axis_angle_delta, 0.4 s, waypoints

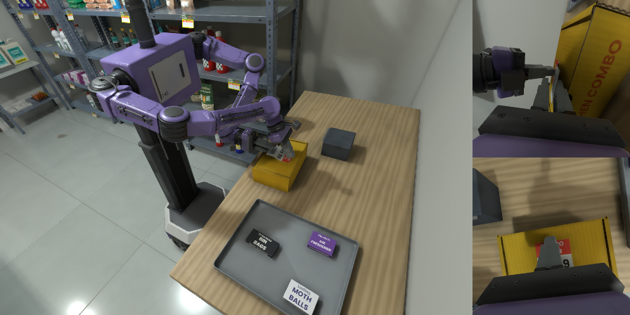R 631 39 97, 44 1 -90, 3 -100 0, 0. L 545 38 99, 99 3 -10, -10 0 -99, 14. Base. Camera 859 -629 739, -44 59 -68, 85 52 -10

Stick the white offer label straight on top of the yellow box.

right position: 0.0 0.0 -0.5; rotation: -0.19 0.98 -0.05 0.3; gripper: 0.1
left position: -4.0 0.5 1.1; rotation: 0.21 0.89 0.40 1.2; gripper: 1.7
base: 0.0 0.0 0.0
